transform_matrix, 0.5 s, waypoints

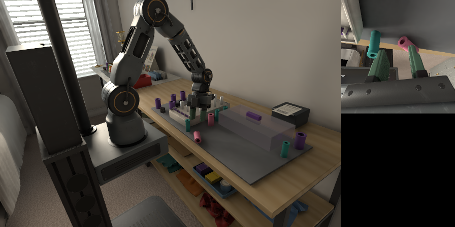R 377 -62 89, -28 -11 -95, 36 -93 0, 38. Base. Camera -175 -673 510, 50 75 -43, 81 -59 -8
matrix: 0.890 0.362 -0.276 0.377 0.345 -0.932 -0.111 -0.062 -0.298 0.004 -0.955 0.089; gripper: 0.038
base: 0.000 0.000 0.000

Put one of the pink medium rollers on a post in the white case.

matrix: 0.533 0.724 -0.438 0.347 0.558 -0.690 -0.462 -0.090 -0.636 0.002 -0.771 0.073; gripper: 0.039
base: 0.000 0.000 0.001
